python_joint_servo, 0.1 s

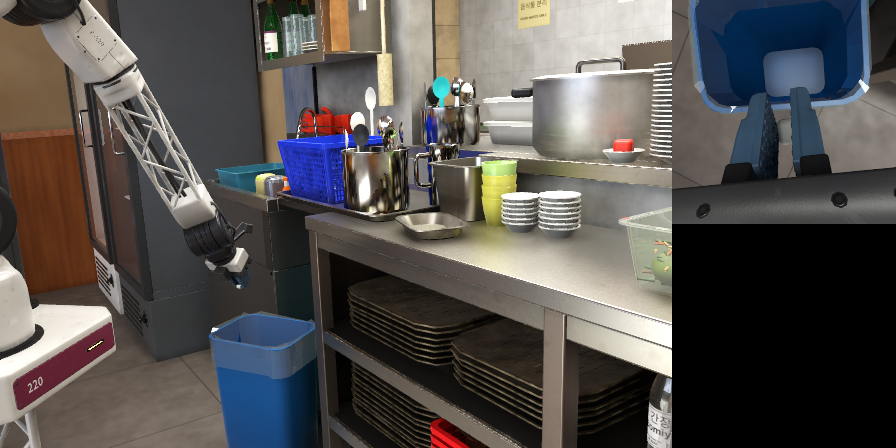R joints -66 -24 92 84 -42 -12 -149, 262 595 634, 12 59 -80, 98 -19 1, 13. Camera 897 -806 1085, -25 95 -21, 97 24 -6
arm.servo_j([-1.145, -0.414, 1.604, 1.465, -0.735, -0.202, -2.606])
arm.gripper.move(0.013)

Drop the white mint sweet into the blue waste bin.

arm.servo_j([-1.181, -0.325, 1.655, 1.343, -0.718, -0.221, -2.639])
arm.gripper.move(0.000)
